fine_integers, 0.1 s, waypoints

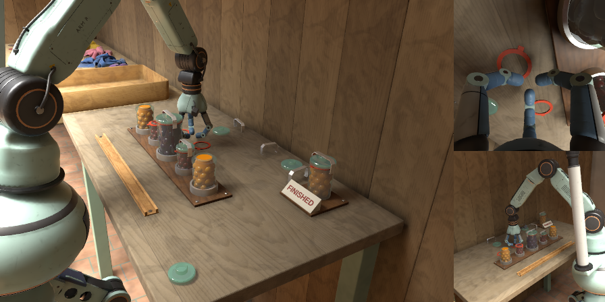R 424 188 26, 0 0 -100, -66 76 0, 21, tips 0 -19 132, 16 10 132, -16 10 132. Base. Camera -39 -840 491, 45 79 -42, 87 -49 2
42383,18762,2573,10990,-29427,-15,2145,0,-1868,13202,1601,954,13218,-1609,982,13219,0,0,0

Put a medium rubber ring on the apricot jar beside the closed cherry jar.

42442,18723,1818,11018,-29475,23,2154,0,-1817,13203,1572,941,13221,-1575,920,13215,4,59,-1
